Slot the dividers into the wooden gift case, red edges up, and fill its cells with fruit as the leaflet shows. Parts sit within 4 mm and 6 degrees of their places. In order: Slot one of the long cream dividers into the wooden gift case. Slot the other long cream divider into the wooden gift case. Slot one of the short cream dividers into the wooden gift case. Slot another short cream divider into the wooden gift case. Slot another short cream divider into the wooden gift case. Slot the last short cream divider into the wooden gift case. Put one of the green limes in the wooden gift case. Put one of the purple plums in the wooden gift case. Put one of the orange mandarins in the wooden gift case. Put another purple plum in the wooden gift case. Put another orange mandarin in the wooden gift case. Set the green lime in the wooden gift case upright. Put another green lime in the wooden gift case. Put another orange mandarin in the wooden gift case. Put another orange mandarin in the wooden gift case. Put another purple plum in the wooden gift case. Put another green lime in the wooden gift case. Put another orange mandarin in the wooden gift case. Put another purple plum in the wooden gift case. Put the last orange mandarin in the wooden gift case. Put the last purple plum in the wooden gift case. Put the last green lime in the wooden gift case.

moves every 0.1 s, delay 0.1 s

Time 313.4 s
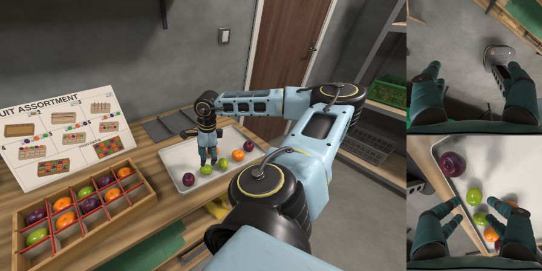C538 R503611368500600500485500599044t519470631i519530631m481530631r481470631e570541335 L397561176500600500546500589112t519566631i519434631m481434631r481566631e450519123 E438538

R500508499500517500500
R500511499501519500500
R500515499501517500500
R500520499501513500500
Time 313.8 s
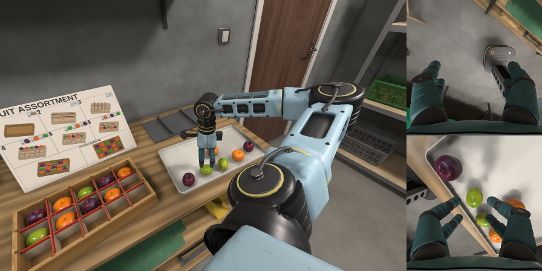C538 R503614368500600500502500600044t519470631i519530631m481530631r481470631e570540335 L397561176500600500546500589112t519566631i519434631m481434631r481566631e450519123 E438538

R500525499500508500500
R500528500
R500526500
R501522499
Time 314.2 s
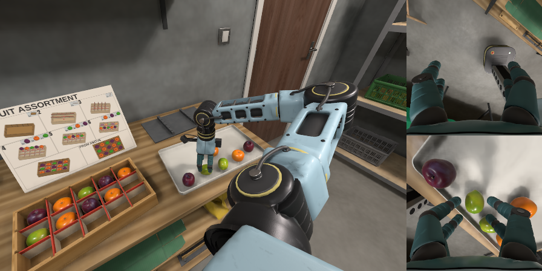C538 R503621368500600500511500599044t519470631i519530631m481530631r481470631e568541337 L397561176500600500546500589112t519566631i519434631m481434631r481566631e450519123 E438538

R501514499
hold
hold
Rt500505500i500495500m500495500r500505500
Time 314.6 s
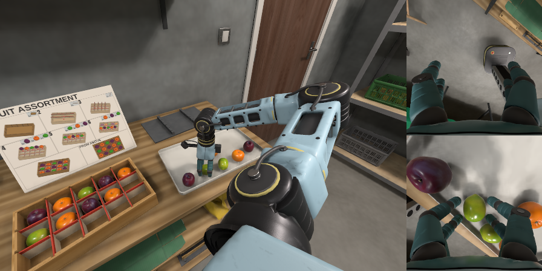C538 R503626368500600500511500599044t519470631i519530631m481530631r481470631e567542338 L397561176500600500546500589112t519566631i519434631m481434631r481566631e450519123 E438538

hold
Ri500495500
Rt500505500i500494500m500495500r500505500
Rt500505500i500494500m500495500r500505500
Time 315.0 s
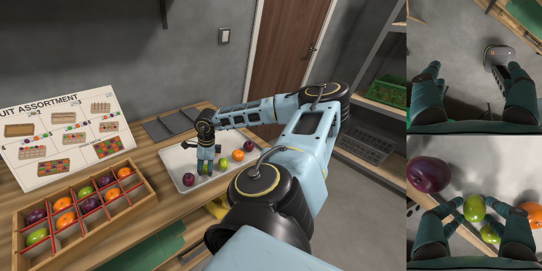C538 R503626368500600500511500599033t519475631i519524631m481525631r481475631e567542338 L397561176500600500546500589112t519566631i519434631m481434631r481566631e450519123 E438538

Rt500505500i500494500r500505500
Rt500501500i500498499m500499500r500501500
Rt500503499i500493498m500493498r500506498
Rt500506498i500488496m500488497r500511497
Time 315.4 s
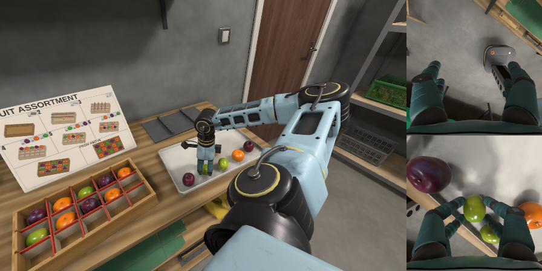C538 R503626368500600500511500599028t519478631i519522631m481524631r481477631e567542338 L397561176500600500546500589112t519566631i519434631m481434631r481566631e450519123 E438538

Rt500508497i500486495m500486495r500514495
Rm500487496r500513496
Ri500489496m500488496r500513496
hold
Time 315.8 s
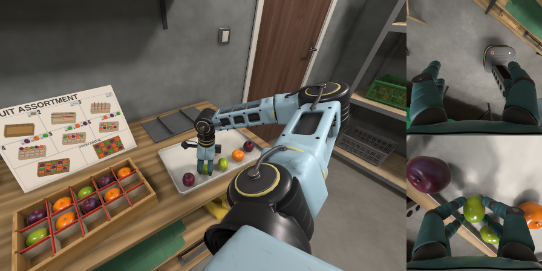C538 R503626368500600500511500599024t519480630i519520630m481521630r481478631e567542338 L397561176500600500546500589112t519566631i519434631m481434631r481566631e450519123 E438538

hold
R500488499
R500476499
R500461499e508498492
R499453499e509500492
R490451496500497500500e502501498
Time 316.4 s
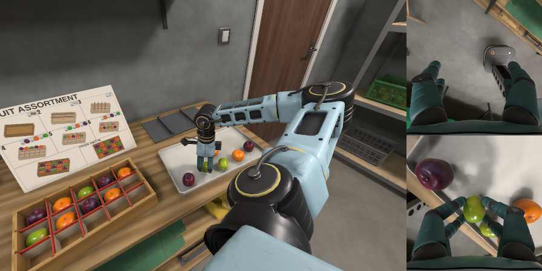C538 R503619368500600500511500599024t519480630i519520630m481521630r481478631e569541336 L397561176500600500546500589112t519566631i519434631m481434631r481566631e450519123 E438538

R480456494500493500500e494505506
R464469489500486499500
R451482486500481499500
R442492483500477500500
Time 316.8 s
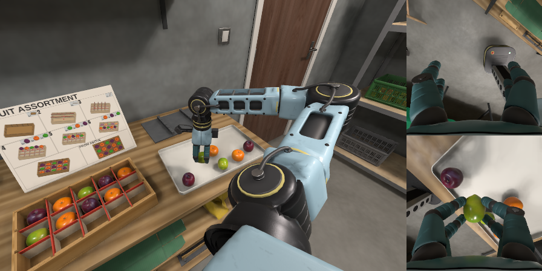C538 R494605365500600501499499600024t519480630i519519630m481521630r481478631e565543340 L397560176500600500546500589112t519566631i519434631m481434631r481566631e450519123 E438538

R437497481499476500500
R436499480500475500500
R435499479500475500500
R435499480500475501500
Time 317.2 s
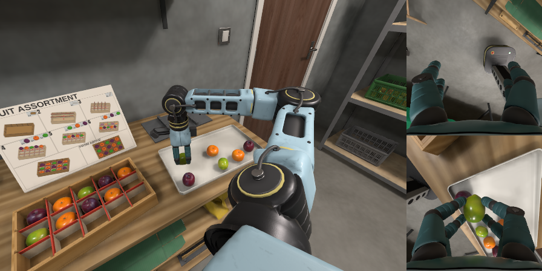C538 R477605360501600500477500597024t519480630i519519630m481521630r481478631e550551349 L397560176500600500546500589112t519566631i519434631m481434631r481566631e450519123 E438538

R434500480500475501500
R435500480500475501500e435522511
R435501479500476501500e433518506
R439502480501478501500e437515501
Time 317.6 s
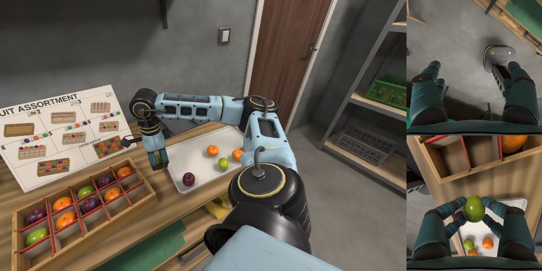C538 R456605354501600500452501588024t519480630i519519630m481521630r481478631e530559353 L397561176500600500546500589112t519566631i519434631m481434631r481566631e451519123 E438538

R444505482501481501500e444511498
R455509486501487501500
R467511489
R480509494
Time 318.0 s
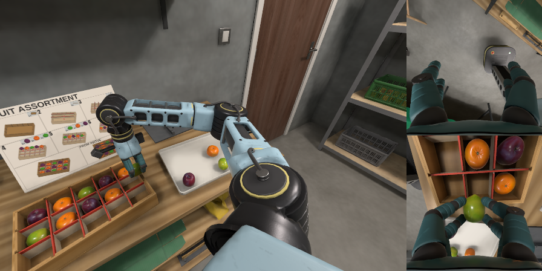C538 R440607349501600500436501577024t519480630i519519630m481521630r481478631e514562353 L398560176500600500546500589112t519566631i519434631m481434631r481566631e451519123 E438538

hold
hold
hold
hold
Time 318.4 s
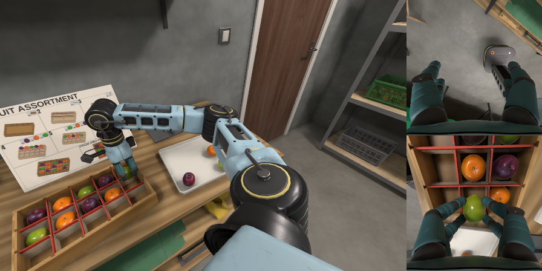C538 R436608348500600500435500576024t519480630i519519630m481521630r481478631e512563352 L398560176500600500546500589112t519566631i519434631m481434631r481566631e451519123 E438538

hold
hold
Ri500490497r500514495
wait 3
R501507499500499500500
R502515499
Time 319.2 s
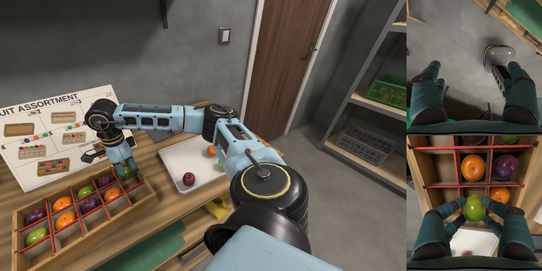C538 R436609348500600500435500576024t519480630i519520630m481522631r481478630e512563352 L398560176500600500546500589112t519566631i519434631m481434631r481566631e451519123 E438538

R502521499
R502522499
R501519500
R501515500t499504499i500492498m500491497r500510497
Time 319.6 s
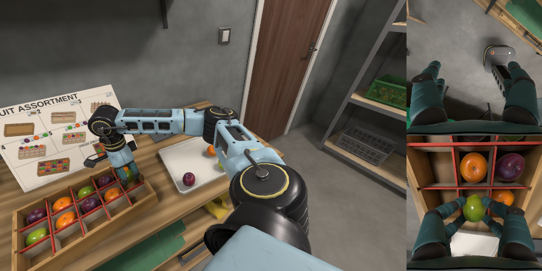C538 R436615348500600500434500575024t519480630i519520630m481522631r481478630e512565352 L398560176500600500546500589112t519566631i519434631m481434631r481566631e451519123 E438538

R501510500t500501500i500497499m500497499r500503499
Rt500499500i500501500m500501500r500499500
Rt500497500i500503500m500503500r500497500
hold
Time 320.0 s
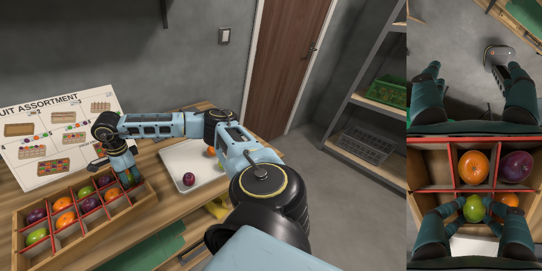C538 R436618348500600500434500575026t519478630i519521631m481523631r481476631e512566352 L398560176500600500546500589112t519566631i519434631m481434631r481566631e451519123 E438538

Ri500503500
Rt500498500i500503500
Ri500503500
Rt500498500m500501500r500499500
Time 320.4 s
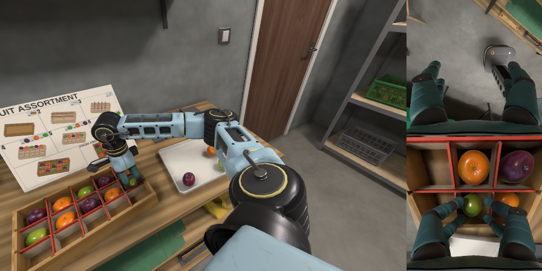C538 R436618348500600500434500575034t519475630i519525631m481525631r481475631e512566352 L398560176500600500546500589112t519566631i519434631m481434631r481566631e451519123 E438538

Rt500498501
hold
hold
R502499499t500511500i500488500m500489500r500511500
Rt500512500
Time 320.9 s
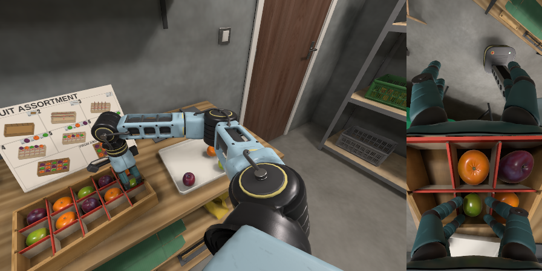C538 R436618348500600500434500575032t519476631i519524631m481524631r481476631e512565352 L398560176500600500546500589112t519566631i519434631m481434631r481566631e451519123 E438538

R503500499t500511500i500489500m500489500r500511500
R503501499499500500500t500503499i500496499m500496499r500504499
R503501499t500502500i500498500m500497500r500503500
R503501499t500503499i500496499m500497499r500503499
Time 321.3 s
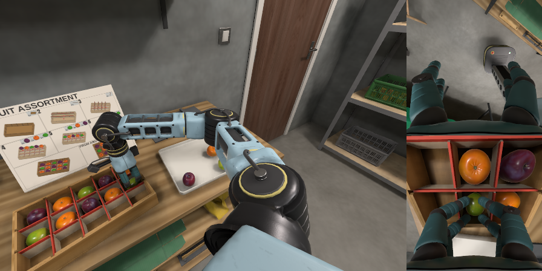C538 R437618348500600500434500575012t519485631i519514631m481515630r481485630e513566352 L398560176500600500546500589112t519566631i519434631m481434631r481566631e451519123 E438538

R503501500t500501501i500499501m500498501r500502501
R504501500t500502499i500496499m500497499r500503499
R504501500t500499501i500501501m500501501r500498501
R504501499m500500501r500500501
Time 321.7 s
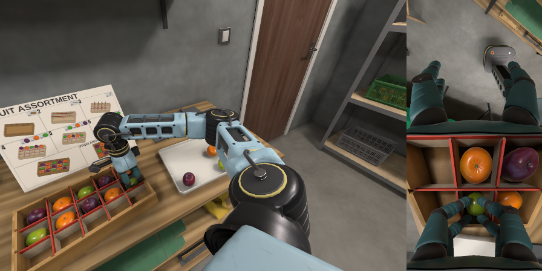C538 R437619348500600499434501575008t519488631i519511630m481512630r481488630e514566352 L398560176500600500546500589112t519566631i519434631m481434631r481566631e451519123 E438538

R503502499m500501501r500499501
R502503499i500501500
R500503500
R498503500
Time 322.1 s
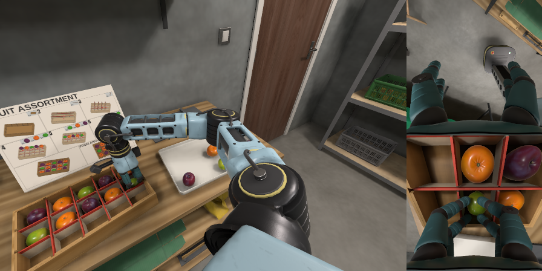C538 R438619348500600500434500575010t519486632i519513631m481513631r481487631e514566352 L398560176500600500546500589112t519566631i519434631m481434631r481566631e451519123 E438538

R496503501
R495503501
R495503500
R496503500
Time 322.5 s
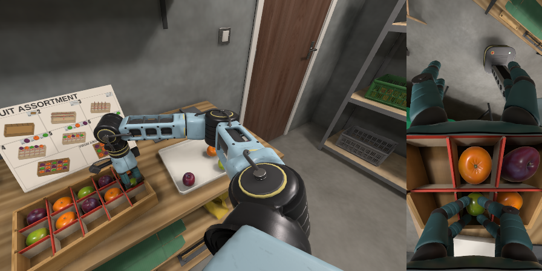C538 R436620348500600500434500575011t519486632i519513631m481512630r481487631e513566352 L397560176500600500546500589112t519566631i519434631m481434631r481566631e451519123 E438538

Rm500502501
hold
hold
hold
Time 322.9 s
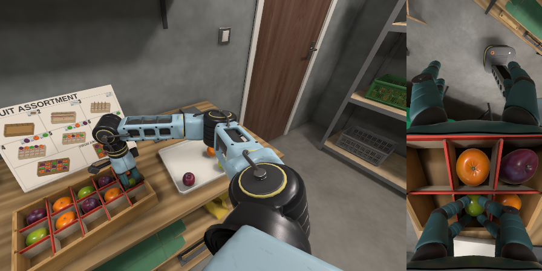C538 R436620348500600500434500575011t519486632i519513631m481514631r481487631e512566351 L397560176500600500546500589112t519566631i519434631m481434631r481566631e451519123 E438538

hold
hold
R500497499t500491499i500510500m500511500r500490500
R501493499m500513500
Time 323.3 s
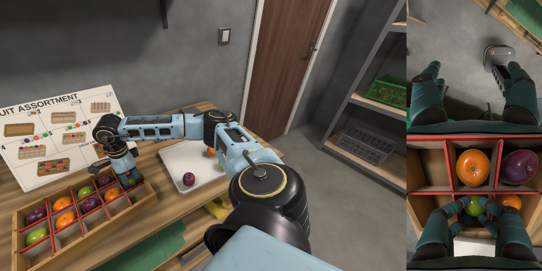C538 R436620348500600500434501575014t519485631i519515631m481516631r481485631e512566351 L398560176500600500546500589112t519566631i519434631m481434631r481566631e451519123 E438538

R501490499m500511500
R502488500m500503500
R502491500m500499500
hold
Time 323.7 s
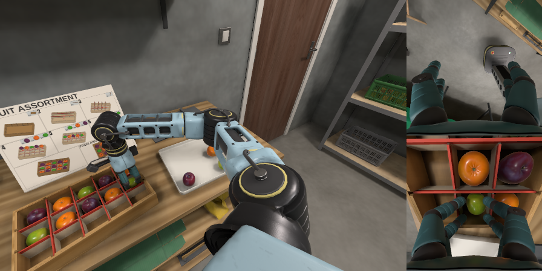C538 R436617348500600499434500575029t519477631i519523631m481525631r481477631e512565352 L398560176500600500546500589112t519566631i519434631m481434631r481566631e451519123 E438538

hold
hold
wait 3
R500500500500498500500t500511501i500488500m500488500r500512500
R500501500500496500500
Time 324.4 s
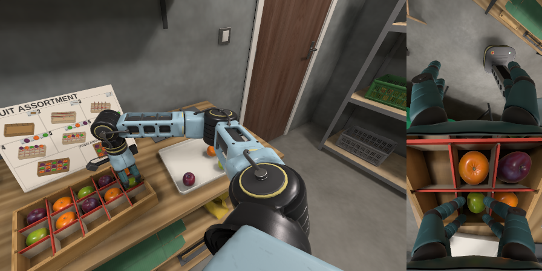C538 R436617348500600499434501575026t519479631i519521631m481522632r481479631e512565352 L398560176500600500546500589112t519566631i519434631m481434631r481566631e451519123 E438538

R500502501500494500500t500504500i500497499m500496499r500504499
R501502501500494501500t500505498i500492497m500491497r500509497
R501503501500494501500t500503500i500497500m500497500r500503500
R501503501501493500500t500505499i500495499m500494499r500505499
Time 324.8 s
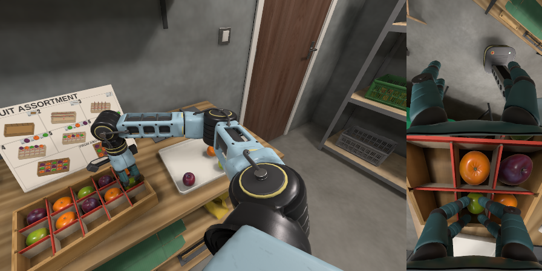C538 R436618348500600499430500571007t519488630i519512630m481511630r481489630e512565352 L398560176500600500546500589112t519566631i519434631m481434631r481566631e451519123 E438538

R501503501501493500500t500506498i500493498m500492497r500507497
R500502501500493500500t499500500i500502500m500501500r500499500
R500502501500493500500t500498501i500502501m500502501r500498501
R501502501500494500500i500503502
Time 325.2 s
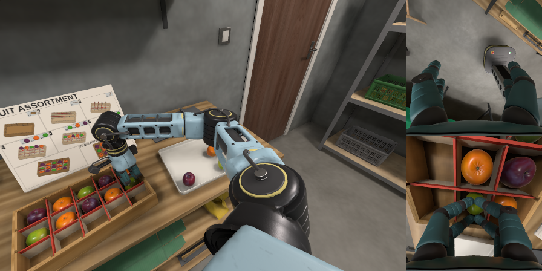C538 R436619349500600500425500566004t518490630i519510630m481509630r481491630e512566352 L398560176500600500546500589112t519566631i519434631m481434631r481566631e451519123 E438538

R501503501
R501504501r500499501
R501503500500503501500
R502502498500508501500
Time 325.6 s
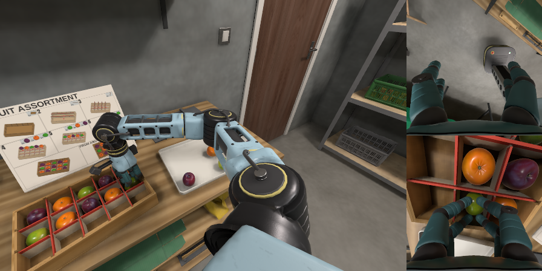C538 R436620349500600500423500563006t519489631i519511631m481511631r481489631e512566352 L398560176500600500546500589112t519566631i519434631m481434631r481566631e451519123 E438538

R502500497500512500500
R503500497500514500500
R503500497500515500500
R503500497500514500500
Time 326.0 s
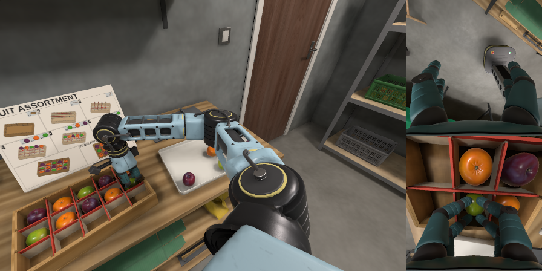C538 R436620348500600500432500573006t519489631i519511631m481511631r481489631e513566352 L398560176500600500546500589112t519566631i519434631m481434631r481566631e451519123 E438538

R502500498500510500500m500501501
R502500499500506500500
hold
hold
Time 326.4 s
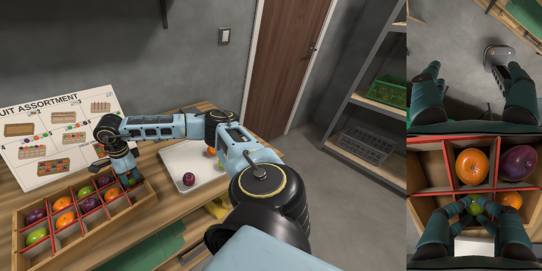C538 R436620348500600500439500579006t519489631i519511631m481512632r481489631e513566352 L398560176500600500546500589112t519566631i519434631m481434631r481566631e451519123 E438538

Rm500499500
hold
Rt500494500i500506500m500505499r500494500
R500497499t500488500i500514500m500513499r500488500
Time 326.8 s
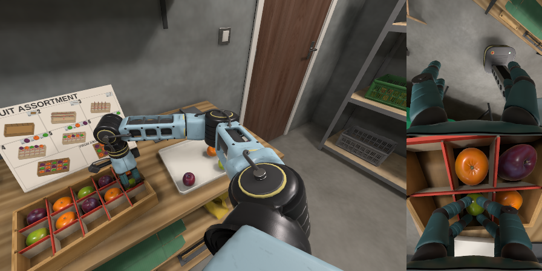C538 R436620348500600500439500579008t519488631i519512631m481513632r481488631e513566352 L398560176500600500546500589112t519566631i519434631m481434631r481566631e451519123 E438538

R500493499i500516500m500515499r500489500
R499489500i500508500m500508500
R499488500i500502500m500502500
R500491500
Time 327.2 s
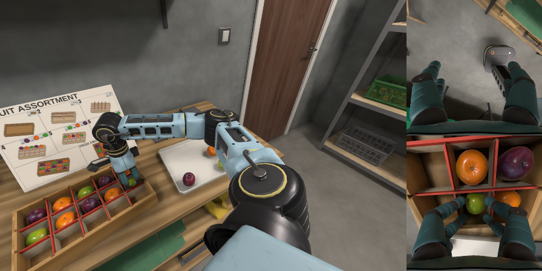C538 R436618348500600500439500579031t519477631i519525631m481524631r481477631e513566352 L398560176500600500546500589112t519566631i519434631m481434631r481566631e451519123 E438538

hold
Ri500499500
hold
hold
hold
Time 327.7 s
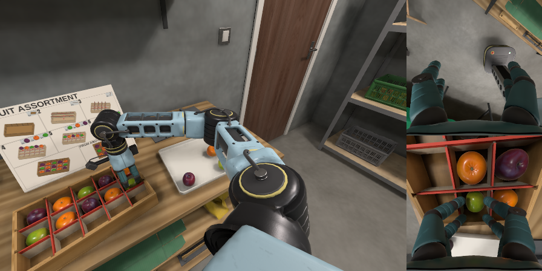C538 R436616348500600500439500579030t519477631i519523631m481524631r481477631e513565352 L398560176500600500546500589112t519566631i519434631m481434631r481566631e451519123 E438538

hold
R501486500t500489500i500511500m500511500r500489500
R502474501
R510464505500503500500m500509500
R520465511500507500500
R536473521500512500500
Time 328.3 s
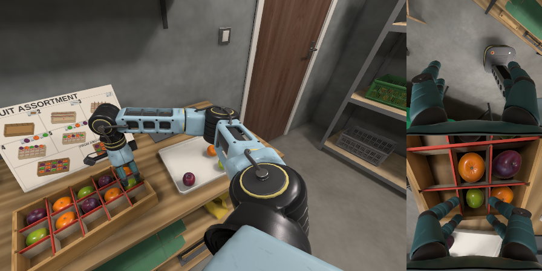C538 R437609349499600500440500580050t519467631i519533631m481533631r481467631e514562353 L398560176500600500546500589112t519566631i519434631m481434631r481566631e451519123 E438538

R550484531500517500500
R560492537500521499500
R564497539499522499500
R566498540499523499500
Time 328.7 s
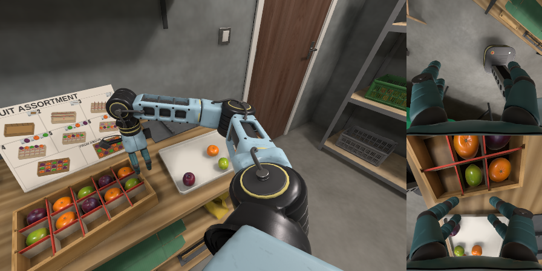C538 R451604358499600500455499589051t519466631i519534631m481534631r481466631e530558353 L398560176500600500546500589112t519566631i519434631m481434631r481566631e451519123 E438538

R566498540500523499500
R566498540500523499500
R566498540500523499500
R566498540500523500500
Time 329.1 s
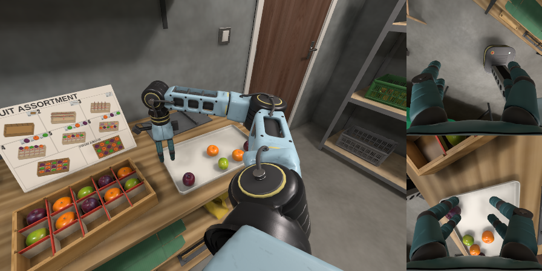C538 R471604370500600500478500598051t519466631i519534631m481534631r481466631e547552350 L397560176500600500546500589112t519566631i519434631m481434631r481566631e451519123 E438538

R566498539500523500500
R566498540500523500500
R565499539501522499500
R561505537501520499500
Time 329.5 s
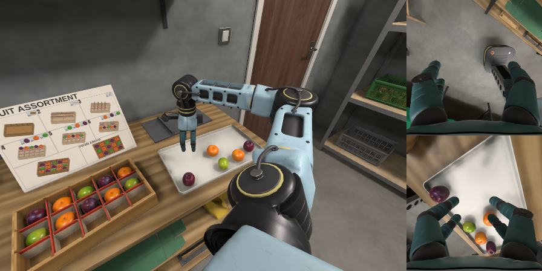C538 R491603383499600499503501600051t519466631i519534631m481534631r481466631e559546344 L397560176500600500546500589112t519566631i519434631m481434631r481566631e450519123 E438538

R555512533501517499500
R544519526
R532521518
R519516510
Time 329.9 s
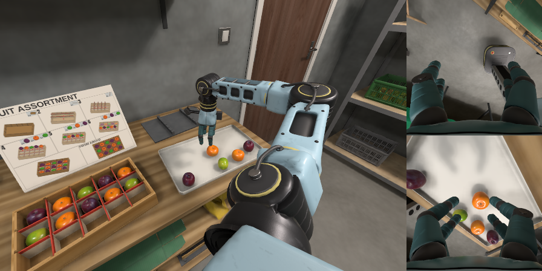C538 R508608394500600500520500598051t519466631i519534631m481534631r481466631e563543341 L397560176500600500546500589112t519566631i519434631m481434631r481566631e450519123 E438538

hold
R504503501
hold
R501499499500501500500
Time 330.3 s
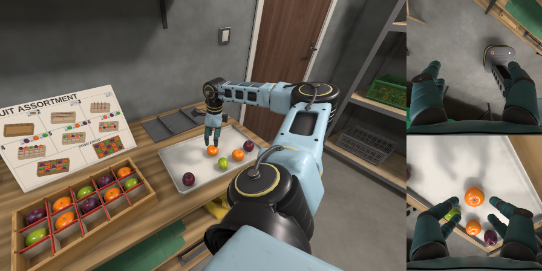C538 R511611395500600500520500598051t519466631i519534631m481534631r481466631e563543341 L397560176500600500546500589112t519566631i519434631m481434631r481566631e450519123 E438538

hold
hold
R500499499500500500500
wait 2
R500511500
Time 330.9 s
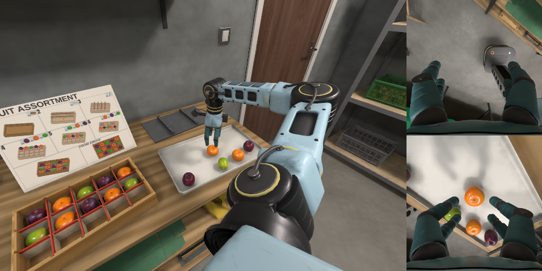C538 R510610395500600500521500598051t519466631i519534631m481534631r481466631e563543341 L397560176500600500546500589112t519566631i519434631m481434631r481566631e450519123 E438538

R500523500
R500533500
R501536499
R501532499
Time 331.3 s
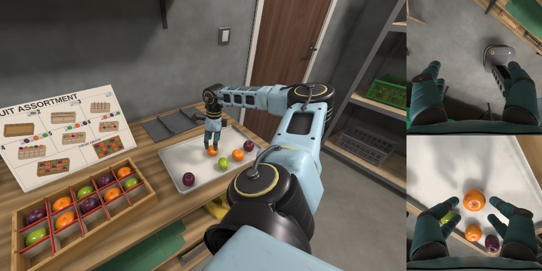C538 R510619396500600500521500598051t519466631i519534631m481534631r481466631e561544342 L397560176500600500546500589112t519566631i519434631m481434631r481566631e450519123 E438538

R501525499
R501516499
hold
hold
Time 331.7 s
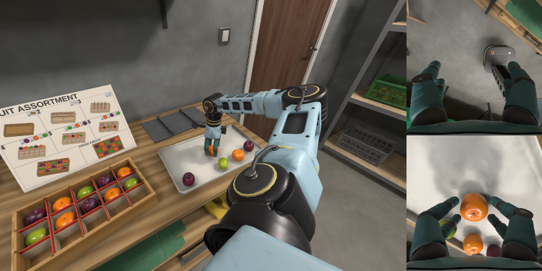C538 R510625395500600500521500598051t519466631i519534631m481534631r481466631e560545343 L397560176500600500546500589112t519566631i519434631m481434631r481566631e450519123 E438538

Rt500505500i500495500m500495500r500505500
hold
Rt500505500i500495500m500495500r500505500
Rt500505500i500495500m500495500r500505500
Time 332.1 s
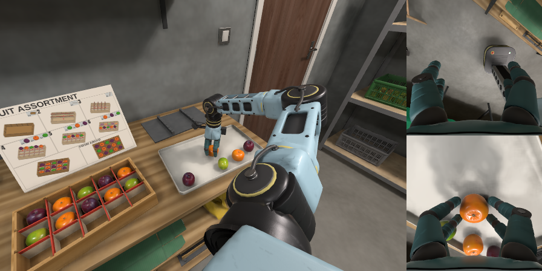C538 R510626395500600500521500598042t519471631i519529631m481529631r481470631e560545343 L397560176500600500546500589112t519566631i519434631m481434631r481566631e450519123 E438538

Rt500505500i500495500m500495500r500505500
Rt500505500i500495500m500495500r500505500
Rt500501500i500499500m500499500r500501500
Rt500503499i500494498m500494498r500506498
Rt500506498i500489497m500488497r500512497
Rt500509497i500486496m500485496r500515496
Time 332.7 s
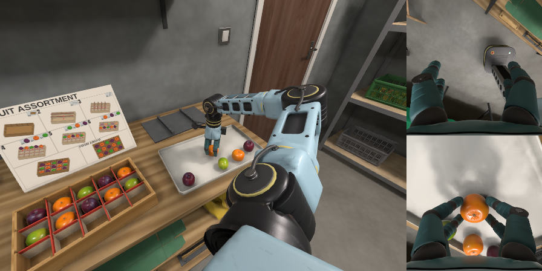C538 R510626395500600500521500598035t519475631i519526631m481527631r481473631e560545343 L397560176500600500546500589112t519566631i519434631m481434631r481566631e450519123 E438538

hold
Ri500489497
Rt499506499r500514496
hold
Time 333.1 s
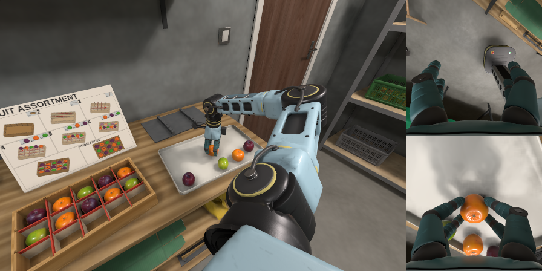C538 R510626395500600500521500598031t519477630i519524630m481526631r481474631e560545343 L397560176500600500546500589112t519566631i519434631m481434631r481566631e450519123 E438538

hold
R501487499
R501474499e507497495
R500458498e509497494
